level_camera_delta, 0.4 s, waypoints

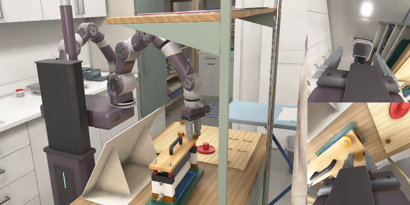R 143 501 1198, 1 100 0, 76 -1 65, 37. L -263 515 1926, 0 100 0, 88 0 -48, 94. Base. Camera 693, -1 28 96, 100 5 0

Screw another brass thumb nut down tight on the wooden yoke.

R500500500500500500463 L500500500500500500500 B500500500
